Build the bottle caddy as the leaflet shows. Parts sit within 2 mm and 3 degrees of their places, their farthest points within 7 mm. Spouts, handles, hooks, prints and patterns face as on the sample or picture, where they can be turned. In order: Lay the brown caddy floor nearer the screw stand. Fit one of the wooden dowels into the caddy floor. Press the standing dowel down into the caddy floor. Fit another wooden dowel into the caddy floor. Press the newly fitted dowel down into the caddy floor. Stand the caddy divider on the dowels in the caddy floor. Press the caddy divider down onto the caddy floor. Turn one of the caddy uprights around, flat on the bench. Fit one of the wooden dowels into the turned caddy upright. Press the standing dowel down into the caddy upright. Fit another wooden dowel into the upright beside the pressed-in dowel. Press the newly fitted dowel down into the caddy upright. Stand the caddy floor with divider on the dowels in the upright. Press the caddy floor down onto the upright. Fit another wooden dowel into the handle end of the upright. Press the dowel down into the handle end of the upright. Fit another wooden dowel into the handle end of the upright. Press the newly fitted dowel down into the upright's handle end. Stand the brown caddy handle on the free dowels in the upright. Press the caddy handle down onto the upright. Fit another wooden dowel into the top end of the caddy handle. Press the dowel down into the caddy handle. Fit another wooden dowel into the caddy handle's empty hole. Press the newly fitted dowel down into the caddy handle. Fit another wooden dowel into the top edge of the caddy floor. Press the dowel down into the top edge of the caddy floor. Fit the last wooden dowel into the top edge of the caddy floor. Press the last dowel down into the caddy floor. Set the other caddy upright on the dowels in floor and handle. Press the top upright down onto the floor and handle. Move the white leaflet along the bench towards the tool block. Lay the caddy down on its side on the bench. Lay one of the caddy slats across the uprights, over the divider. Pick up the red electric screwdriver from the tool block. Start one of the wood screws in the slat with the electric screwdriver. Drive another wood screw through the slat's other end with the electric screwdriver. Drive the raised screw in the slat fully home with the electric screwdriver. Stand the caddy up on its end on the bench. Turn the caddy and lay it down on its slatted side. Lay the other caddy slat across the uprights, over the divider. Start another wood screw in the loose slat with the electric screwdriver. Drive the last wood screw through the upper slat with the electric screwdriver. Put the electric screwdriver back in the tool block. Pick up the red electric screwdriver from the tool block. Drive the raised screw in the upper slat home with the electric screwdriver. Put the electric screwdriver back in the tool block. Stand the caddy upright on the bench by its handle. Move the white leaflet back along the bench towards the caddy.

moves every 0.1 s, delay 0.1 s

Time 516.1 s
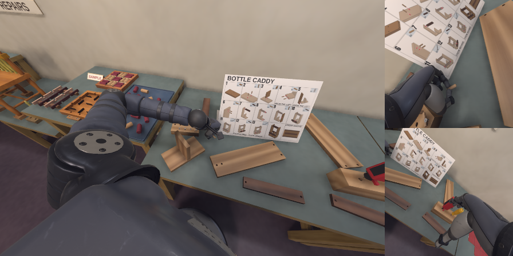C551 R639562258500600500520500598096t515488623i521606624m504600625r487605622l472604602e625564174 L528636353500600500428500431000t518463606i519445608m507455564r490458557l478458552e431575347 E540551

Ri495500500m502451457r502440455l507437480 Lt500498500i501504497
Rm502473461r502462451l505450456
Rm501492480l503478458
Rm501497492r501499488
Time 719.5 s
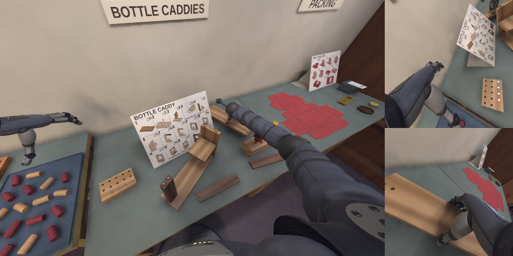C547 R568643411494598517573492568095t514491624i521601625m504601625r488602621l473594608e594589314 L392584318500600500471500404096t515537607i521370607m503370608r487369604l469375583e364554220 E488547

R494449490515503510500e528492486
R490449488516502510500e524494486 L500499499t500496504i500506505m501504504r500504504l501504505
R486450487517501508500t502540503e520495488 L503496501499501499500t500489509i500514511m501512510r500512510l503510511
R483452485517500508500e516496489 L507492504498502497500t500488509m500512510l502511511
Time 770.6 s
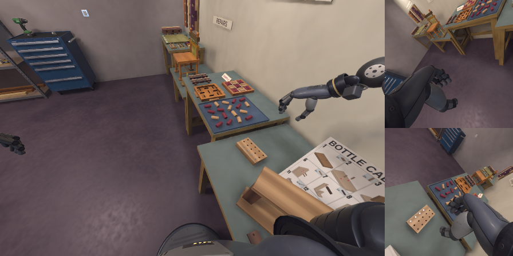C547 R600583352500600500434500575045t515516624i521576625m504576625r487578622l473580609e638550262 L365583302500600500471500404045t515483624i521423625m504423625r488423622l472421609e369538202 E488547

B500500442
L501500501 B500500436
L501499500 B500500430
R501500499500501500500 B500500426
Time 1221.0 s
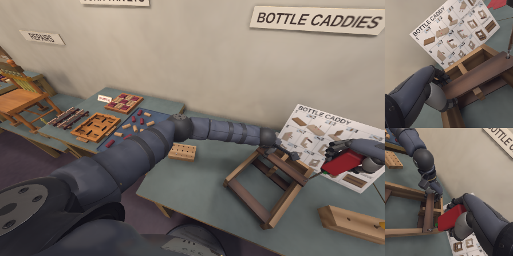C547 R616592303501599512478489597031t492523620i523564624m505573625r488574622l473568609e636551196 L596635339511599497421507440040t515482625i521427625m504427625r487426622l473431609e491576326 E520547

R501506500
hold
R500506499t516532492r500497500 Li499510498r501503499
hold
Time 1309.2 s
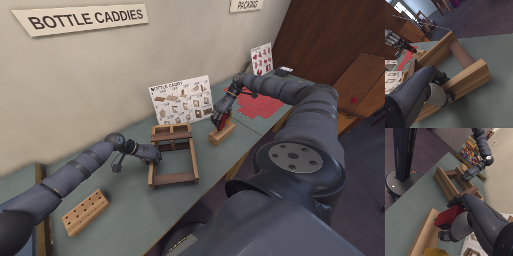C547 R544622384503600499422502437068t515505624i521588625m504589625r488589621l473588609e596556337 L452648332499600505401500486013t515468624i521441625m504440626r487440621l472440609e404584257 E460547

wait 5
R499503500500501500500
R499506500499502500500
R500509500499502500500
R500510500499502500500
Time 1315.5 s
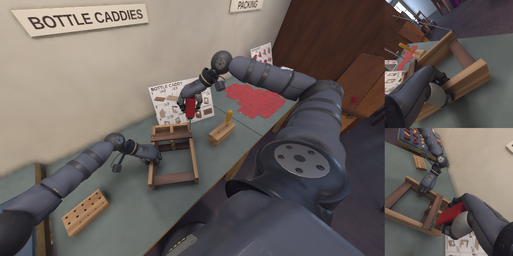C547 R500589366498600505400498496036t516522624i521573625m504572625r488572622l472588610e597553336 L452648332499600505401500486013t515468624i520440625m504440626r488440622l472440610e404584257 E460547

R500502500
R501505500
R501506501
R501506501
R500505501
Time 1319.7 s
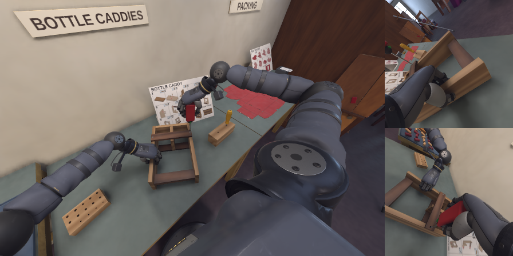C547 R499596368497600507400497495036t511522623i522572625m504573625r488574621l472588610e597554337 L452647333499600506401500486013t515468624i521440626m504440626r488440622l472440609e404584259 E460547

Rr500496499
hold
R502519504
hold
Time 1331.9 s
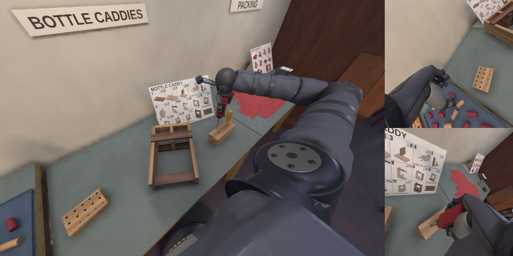C547 R538601386500600498540502592035t501522622i523569625m505574626r487576621l472588610e602551331 L366588256500600501520501402038t515480625i521426625m504427625r487426621l472424609e387551155 E460547

R509507502503518500500
R507507502503517500500 L500500500
R504507501503515500500
R503506501502513500500
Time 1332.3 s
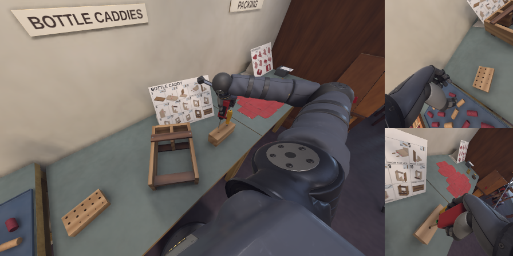C547 R541605387499600503562498579035t501522622i523569625m505574626r487576621l472588610e600553333 L366588257500600500520500402038t515480625i521426625m504427625r487426621l472424609e387551156 E460547

R502504500501510500500
R501502500501506500500
L500500499
R500499499
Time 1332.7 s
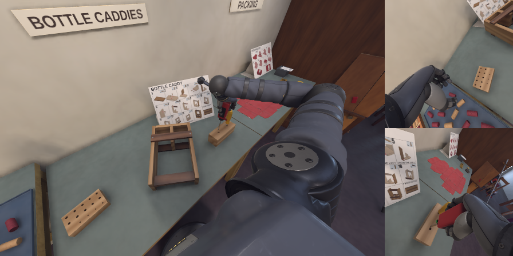C547 R541607387499600505569497572035t501522622i523569625m505574626r487576621l472588610e598554335 L366588256500600500520500402038t515480625i521426625m504427625r487426621l472424609e387551156 E460547

hold
Rt512533490i498483495m499487496
hold
hold
hold
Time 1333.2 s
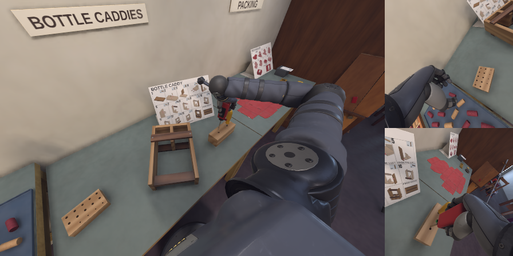C547 R541607387499600505569497572035t502522622i522570625m505574626r487576621l472588610e598554335 L366588256500600500520500402038t515480625i521426625m504427625r487426621l472424609e387551156 E460547

hold
R500498499
hold
hold
R500498500
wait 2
R500501498499501499500
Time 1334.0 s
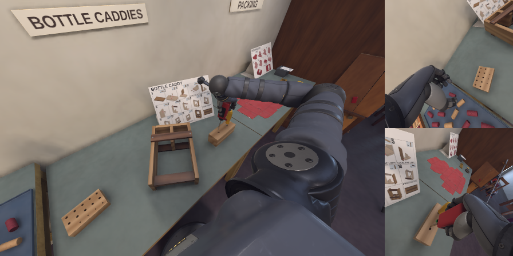C547 R541606387499600505569497572035t503522622i522570625m505574626r487576621l472588610e598554335 L366588256500600500520500402038t515480625i521426625m504427625r487426621l472424609e387551156 E460547

R499505497498501497500
R498508497498501496500
R498509497499501497500
R499509498499500498500
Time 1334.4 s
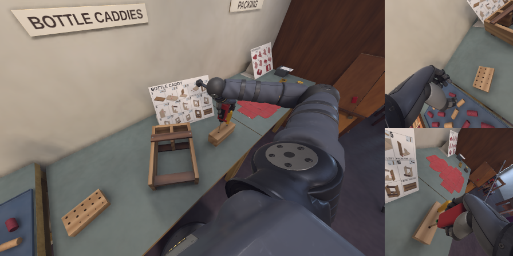C547 R541610386503600502570496571035t503522622i522570625m505574626r487576621l472588610e596556336 L366588256500600500520500402038t515480625i521426625m504427625r487426621l472424609e387551156 E460547

R500508499
R500506499t510533490
R500504499e500498501
Re499497501
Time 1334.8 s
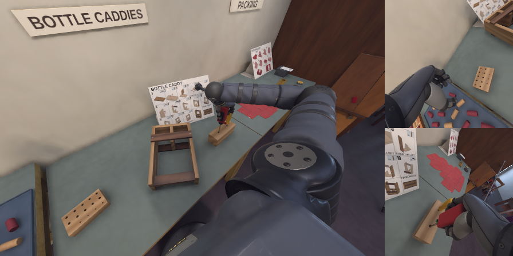C547 R541613386504600502570496572035t503522622i522570625m505574626r487576621l472588610e595557337 L366588256500600500520500402038t515480625i521426625m504427625r487426621l472424609e387551156 E460547

hold
hold
hold
R500501500
R500504500
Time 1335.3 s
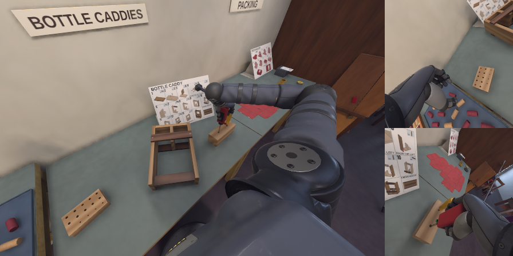C547 R541613386504600502570496571035t503522622i522570625m505574626r487576621l472588610e595556337 L366588256500600500520500402038t515480625i521426625m504427625r487426621l472424609e387551156 E460547

R500509499t509533490r501497500
R500514499
R500517499
R500517500
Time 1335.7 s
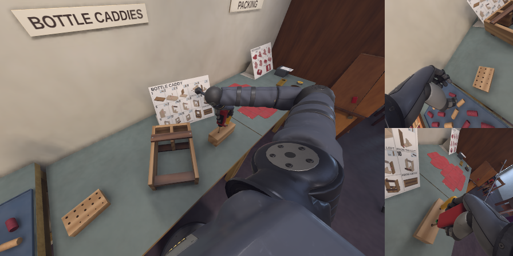C547 R541619386504600502570496572035t502522622i522570625m505574626r487576622l472588610e595557337 L366588256500600500520500402038t515480625i521426625m504427625r487426621l472424609e387551156 E460547

R500517499
R500515499
R500511499
R500507499
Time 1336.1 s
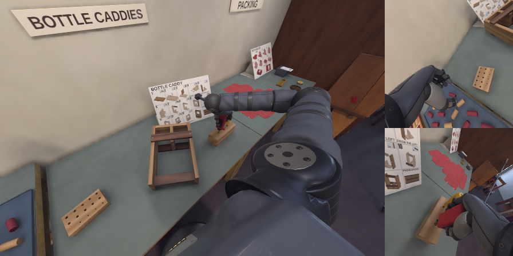C547 R541626386504600502570496572035t502522622i522570625m505574626r487576622l472588610e594559338 L366588256500600500520500402038t515480625i521426625m504427625r487426621l472424609e387551156 E460547

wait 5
R500501500t504517496i499491498m500493498r500498500
Rt500499500i500499500m500499500r500499500l500501500
Rt500499500i500502500m500502500r500502500
Rt500498500i500503500m500503500r500503500l500503499
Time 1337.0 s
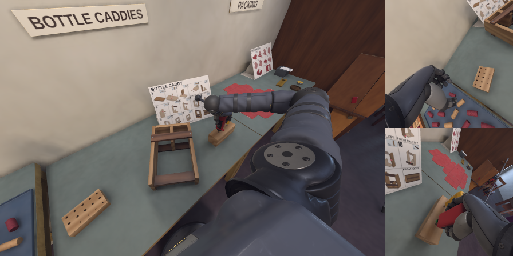C547 R541627386504600502570495571037t502520622i523570625m505575626r487576622l472588610e594559338 L366588257500600500520500402038t515480625i521426625m504427625r487426621l472424609e387551156 E460547

Rt500497500i500504500m500504500r500505500l500504499
Rt504492501i500508500m500507500r500507500l500507497
Rt508484501i499515500m500514499r500514500l501509496
Rt510486501i499515500l500512494
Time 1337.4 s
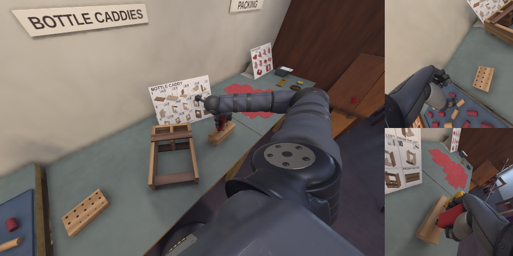C547 R541627386504600502570496572050t504515623i523577625m505581626r487583622l473592608e594560338 L366588256500600500520500402038t515480625i521426625m504427625r487426621l472424609e387551156 E460547

Rt508491501i499510500m499507499r500506499l499509496
Rt505497501l499503499
hold
Rt502500500l500497501
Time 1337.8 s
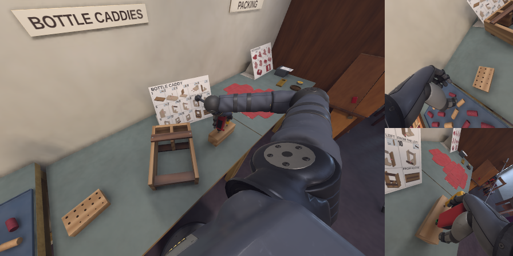C547 R541627386504600502570496572072t513503624i521590625m504591625r487591621l472600604e594560338 L366588256500600500520500402038t515480625i521426625m504427625r487426621l472424609e387551156 E460547

Rl500496502
Rl500495502
Rl500496502
Rl500496502
hold
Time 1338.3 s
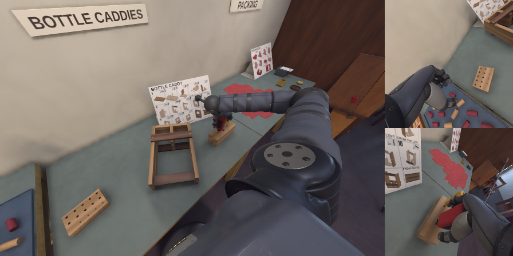C547 R541627386504600502570496572072t515503624i521590625m504591625r487591621l472595607e594560338 L366588257500600500520500402038t515480625i521426625m504427625r487426621l472424609e387551156 E460547

R500498500
R500494500
R500487500
R500480500
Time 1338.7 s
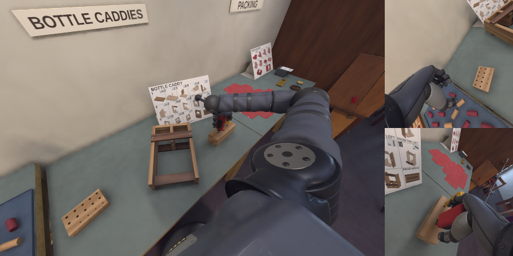C547 R541625386504600502570496572072t515503624i521590625m504591625r487591621l472593608e594559338 L366588256500600500520500402038t515480625i521426625m504427625r487426621l472424609e387551156 E460547

R500474500
R501469499
R500468499500499500500
R500470500500497500500
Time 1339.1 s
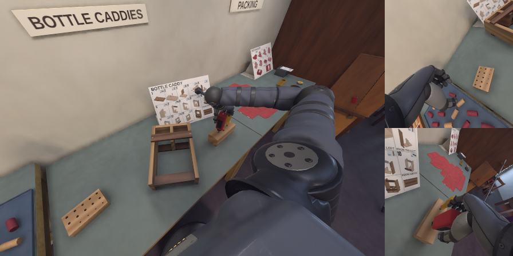C547 R541614386504600502570496572072t515503624i521590625m504591625r487591621l472593608e596556337 L366588256500600500520500402038t515480625i521426625m504427625r487426621l472424609e387551156 E460547

R499474500500494500500
R499480500499490500500
R498485500499485500500
R497488499499483500500
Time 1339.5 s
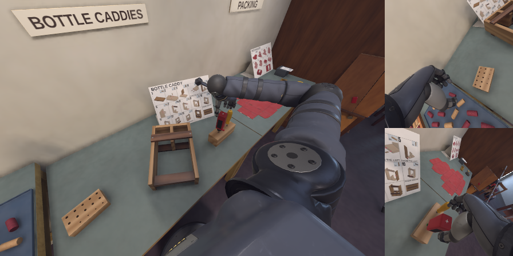C547 R540603386504600502561496579072t515503624i521590625m504591625r487591621l472593608e599553334 L366588256500600500520500402038t515480625i521426625m504427625r487426621l472424609e387551156 E460547

R495488498499482500500
R493486498499482501500
R493485499499482501500
R494486499499481501500
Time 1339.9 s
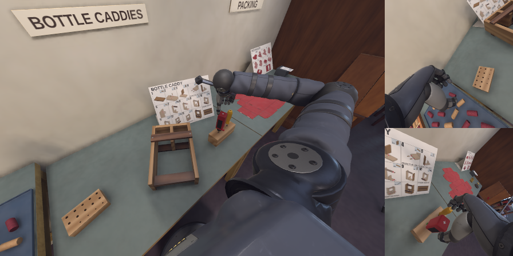C547 R538598385503600501538498593072t515503624i521590625m504591625r487591621l472593608e603551330 L366588257500600500520500402038t515480625i521426625m504427625r487426621l472424609e387551156 E460547

R495489499499481501500
R496491499499481501500
R498493499500482501500
R499494499500482501500
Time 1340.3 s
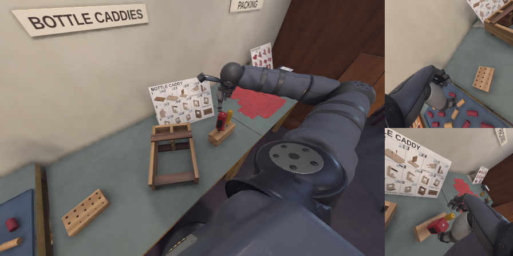C547 R536593385502600500510499599072t515503624i521590625m504591625r487591621l472593608e607548325 L366588257500600500520500402038t515480625i521426625m504427625r487426621l472424609e387551156 E460547

R498496499500481501500
R498496500500481500500e507498490
R499497500499481500500e507500490
R499496500499481501500
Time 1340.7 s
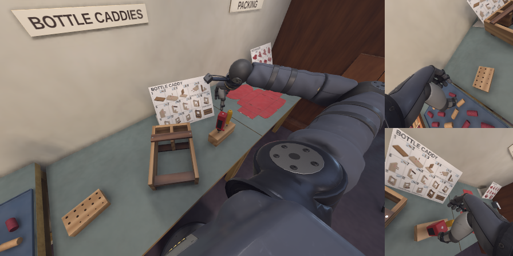C547 R535591385502600501482499598072t515503624i521590625m504591625r487591621l472593608e610546320 L366588257500600500520500402038t515480625i521426625m504427625r487426621l472424609e387551156 E460547

R499497500500481501500
R499497500500481500500
R500497499500481500500
R499497499500481500500
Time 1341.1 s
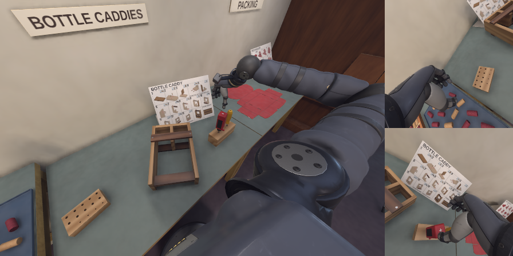C547 R534590384501600500455500589072t515503624i521590625m504591625r487591621l472593608e612545317 L366588257500600500520500402038t515480625i521426625m504427625r487426621l472424609e387551156 E460547

R499497500500481500500
R499497500500481501500
R499498500500481501500
R499498500500481500500
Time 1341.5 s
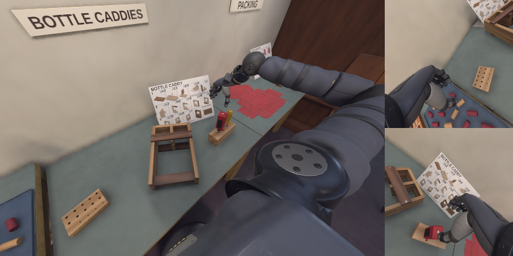C547 R534589384500600501432500573072t515503624i521590625m504591625r487591621l472593608e613545316 L366588256500600500520500402038t515480625i521426625m504427625r487426621l472424609e387551156 E460547

R499498500499481500500
R499497500499481500500
R499498499500482500500
R499498499500484500500
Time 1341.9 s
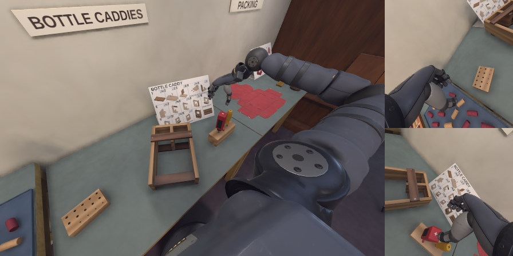C547 R534588384500600500414500552072t515503624i521590625m504591625r487591621l472593608e612546319 L366588257500600500520500402038t515480625i521426625m504427625r487426621l472424609e387551156 E460547

R500499499500487500500
R499499500500492500500
R500499500500496500500
R500499500500498500500
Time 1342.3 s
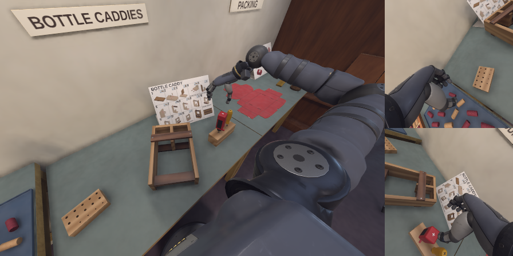C547 R533587384500600500407500537072t515503624i521590625m504591625r487591621l472593608e610547320 L366588256500600500520500402038t515480625i521426625m504427625r487426621l472424609e387551156 E460547

hold
hold
R500501500
Re500499500 Le500496500
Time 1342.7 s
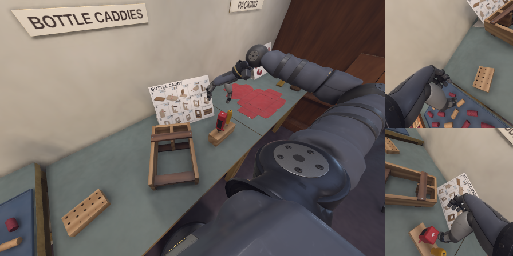C547 R533587384500600500407500536072t515503624i521590625m504591625r487591621l472593608e610547320 L366588256500600500520500402038t515480625i521426625m504427625r487426621l472424609e387551156 E460547

L500501500
Re500492499 Le500492499
Re501487499 Le500489499
Re501484499 Le501486499
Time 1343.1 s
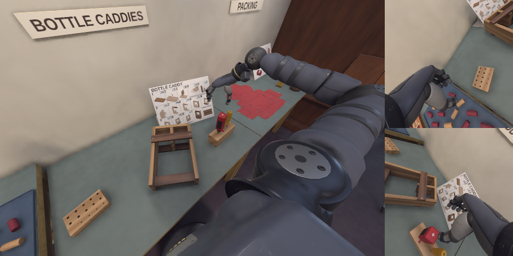C547 R533591384500600500407500536072t515503624i521590625m504591625r487591621l472593608e611547320 L366592257500600500520500402038t515480625i521426625m504427625r487426621l472424609e387551155 E460547

Re500484499 Le500485499
R500501500e500482500 Le500483499
Re500480500 Le500482500
Re500480501 Le500482500
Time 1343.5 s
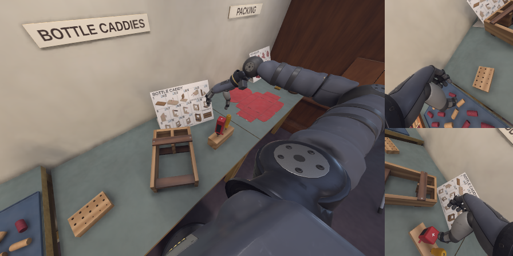C547 R533599384500600500407500536072t515503624i521590625m504591625r487591621l472593608e611547320 L366599257500600500520500402038t515480625i521426625m504427625r487426621l472424609e388552155 E460547

Re499480501 Le500482501
R500500500e499480502 Le499482501
Re499481502 Le499482502
Re499481502 Le499482502
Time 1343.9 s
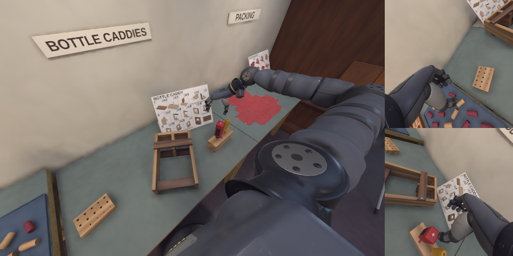C547 R533607384500600500407500536072t515503624i521590625m504591625r487591621l472593608e610547321 L366608257500600500520500402038t515480625i521426625m504427625r487426621l472424609e388552155 E460547

Re498481503 Le499482502
Re498481503 Le498482503
Re498481503 Le498482503
R500499500e497482504 Le498483503
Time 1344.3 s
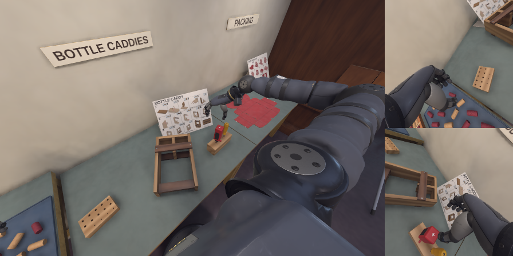C547 R533616384500600500407500536072t515503624i521590625m504591625r487591621l472593608e609548322 L366617257500600500520500402038t515480625i521426625m504427625r487426621l472424609e387553156 E460547

Re498485503 L500499500e498486503
Re498489502 Le498489502
Re499492502 Le499492502
R500499500e499494501 Le499494501
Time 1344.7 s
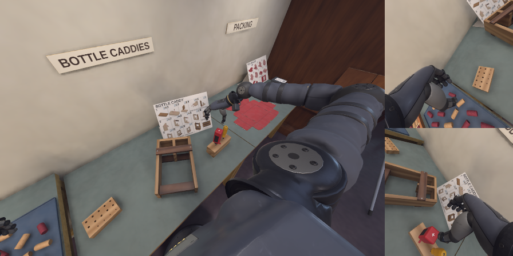C547 R533622384500600500407500536072t515503624i521590625m504591625r487591621l472593608e608549323 L366622257500600500520500402038t515480625i521426625m504427625r487426621l472424609e386554157 E460547

Re500496501
hold
hold
hold
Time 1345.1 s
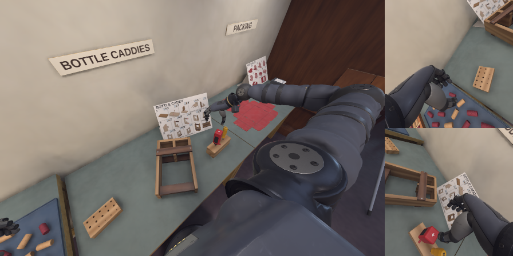C547 R533623384500600500407500536072t515503624i521590625m504591625r487591621l472593608e608549324 L366624257500600500520500402038t515480625i521426625m504427625r487426621l472424609e386554158 E460547

hold
B500500502
B500500506
B500500513
B500500521
B500500528
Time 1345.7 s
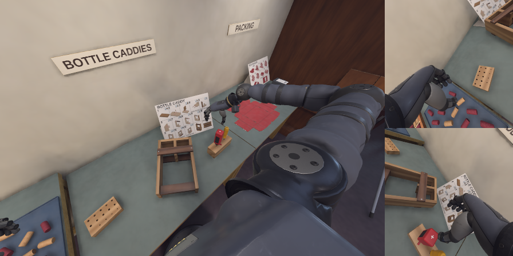C547 R533623384500600500407500536072t515503624i521590625m504591625r487591621l472593608e607549324 L366623256500600500520500402038t515480625i521426625m504427625r487426621l472424609e387554156 E460547

L499500499 B500500535
B500500541
R499500500 L500500499 B500500547
L500500499 B500500553
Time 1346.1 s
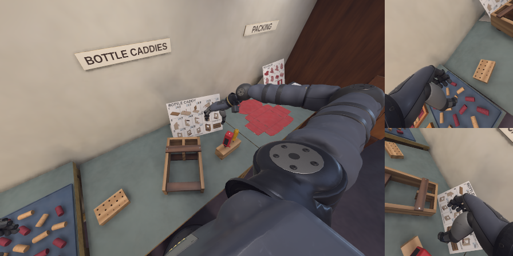C547 R533623384500600500407500536072t515503624i521590625m504591625r487591621l472593608e606549325 L366624256500600500520500402038t515480625i521426625m504427625r487426621l472424609e387554155 E460547

R499500500 B500500559
R499499499 L500500499 B500500564
R499499499 B500500569
L500500499 B500500573
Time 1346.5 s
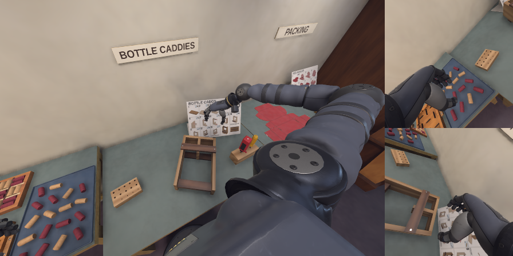C547 R533623384500600500407500536072t515503624i521590625m504591625r487591621l472593608e605549326 L366624256500600500520500402038t515480625i521426625m504427625r487426621l472424609e388554154 E460547

B500500576
B500500579
R500500500 L500499499 B500500582
B500500584
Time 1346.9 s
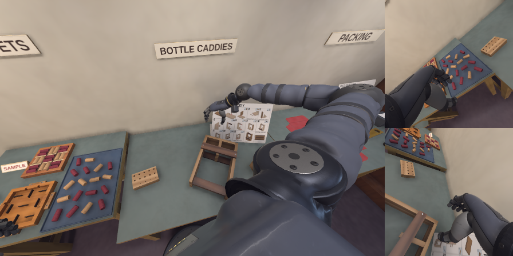C547 R533623384500600500407500536072t515503624i521590625m504591625r487591621l472593608e605549327 L366624256500600500520500402038t515480625i521426625m504427625r487426621l472424609e389554153 E460547

L500500499500499500500 B500500585
B500500586
B500500586
B500500585
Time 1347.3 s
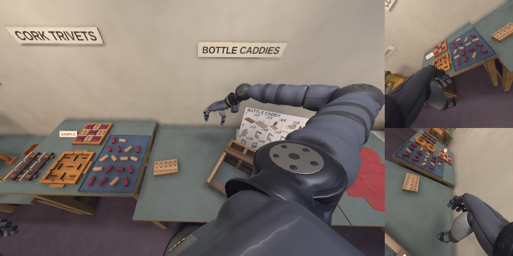C547 R533623384500600500407500536072t515503624i521590625m504591625r487591621l472593608e605549327 L366624256500600500521500402038t515480625i521426625m504427625r487426621l472424609e389554153 E460547

B500500583
B500500582
B500500579
B500500576
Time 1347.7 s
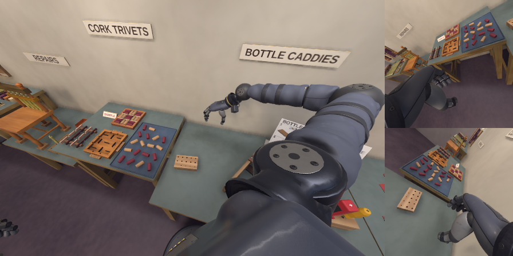C547 R533623384500600500407500536072t515503624i521590625m504591625r487591621l472593608e605549327 L366624256500600500521500402038t515480625i521426625m504427625r487426621l472424609e389554153 E460547

B500500572
B500500568
L500499501 B500500563
B500500558
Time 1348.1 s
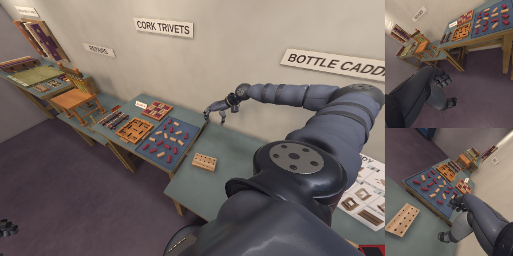C547 R533623384500600500407500536072t515503624i521590625m504591625r487591621l472593608e606549326 L366624256500600500521500402038t515480625i521426625m504427625r487426621l472424609e388554154 E460547

B500500552
B500500546
R501500500 L501500500 B500500540
B500500533
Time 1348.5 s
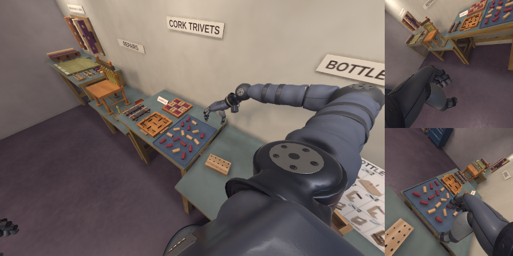C547 R533623384500600500407500536072t515503624i521590625m504591625r487591621l472593608e607549325 L366623256500600500521500402038t515480625i521426625m504427625r487426621l472424609e387554156 E460547

L501500501500501500500 B500500526
R501500500 B500500519
R501500500 B500500512
R502500500 L500500501
